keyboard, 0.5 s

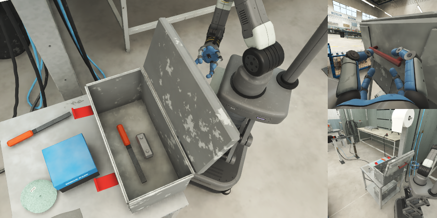R 191 760 609, -30 -14 -94, -80 58 17, 56, tips 0 -35 123, 35 0 123, 0 35 123, -35 0 123. Camera 1114, 5 87 49, 100 -5 0

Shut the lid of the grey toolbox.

> f24
